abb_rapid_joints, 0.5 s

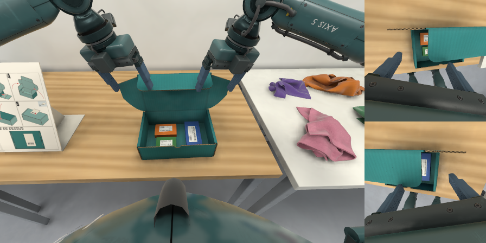R joints 97 40 -80 100 -81 88 -133, 477 -118 229, 11 24 -96, 26 -94 -20, 98. L joints 99 40 -80 101 101 -89 48, 473 117 243, 12 -24 -96, -25 -95 21, 97. Torso joints 348. Base. Head -3 47. Camera 109 -4 476, 69 -3 -73, -5 -100 0
T_ROB_R: MoveAbsJ [96.9,40.2,-79.7,100.3,-81.1,88.2,-132.8], vmax, fine, tool0;
T_ROB_R: g_MoveTo 97.9;
T_ROB_L: MoveAbsJ [99.1,40.4,-80.0,100.6,100.6,-88.5,48.4], vmax, fine, tool0;
T_ROB_L: g_MoveTo 96.5;
Set_torso [347.7];
Set_base [0.0,0.0,0.0];
Set_head [-2.8,46.5];

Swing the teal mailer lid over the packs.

T_ROB_R: MoveAbsJ [97.0,40.0,-79.8,100.1,-81.3,88.3,-132.7], vmax, fine, tool0;
T_ROB_L: MoveAbsJ [98.9,33.5,-78.4,81.6,105.6,-92.9,29.0], vmax, fine, tool0;
T_ROB_L: g_MoveTo 100.5;
Set_base [-0.1,0.1,0.0];
Set_head [-2.9,46.5];
